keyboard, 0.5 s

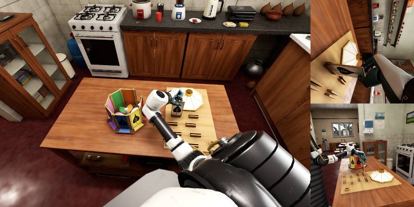R 139 598 503, 70 71 -1, 8 -6 99, 0, tips 15 38 124, 24 53 125, 6 53 125, -10 40 63, -21 39 56. Base. Head -35 50. Camera 1542, 0 77 64, 100 0 0

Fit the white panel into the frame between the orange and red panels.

> r101 w1 x1 index 0 -1 0 middle 0 -1 0 ring 0 0 -4 little 0 0 -2
